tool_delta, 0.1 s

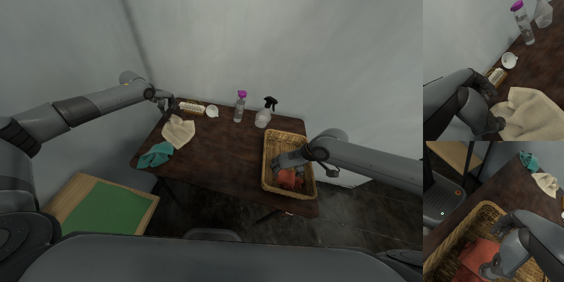R 320 561 252, 28 96 -8, -93 29 23, 62, tips 17 8 124, 27 86 125, 6 86 125, -16 86 121. L -215 479 562, 1 100 -1, -57 0 -82, 41, tips 17 -18 124, 26 -76 125, 6 -76 125, -15 -76 121. Base. Head 3 53. Camera 1357, 0 80 60, 100 0 0

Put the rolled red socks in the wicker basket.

R500509514500498496499t500500500i500499500m500499500r500500500 L500500500500500500501t500500500i500501500m500500500r500500500
